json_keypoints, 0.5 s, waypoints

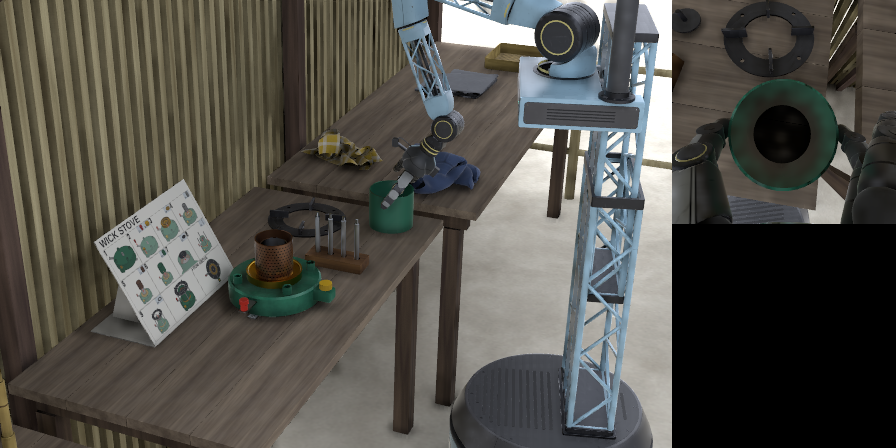R 520 -175 110, 56 -8 -82, -13 -99 0, 137, tips 0 -82 176, 30 122 160, 0 79 178, -30 124 157. Base. Camera 247 2767 1420, 14 -89 -43, -99 -15 0
{"arm": {"points": [453.0, -165.1, 208.9, 530.9, -96.8, 109.8, 509.9, -252.4, 110.3], "thumb": [0.0, -81.7, 176.4], "index": [30.3, 121.9, 159.5], "middle": [0.0, 78.6, 178.5], "ring": [-30.3, 124.4, 157.1]}, "base": [0.0, 0.0, 0.000]}

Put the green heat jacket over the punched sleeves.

{"arm": {"points": [453.0, -165.2, 208.9, 529.5, -107.8, 109.9, 511.4, -241.4, 110.3], "thumb": [0.0, -70.6, 178.8], "index": [30.3, 118.9, 161.5], "middle": [0.0, 54.3, 180.5], "ring": [-30.3, 117.4, 163.1]}}
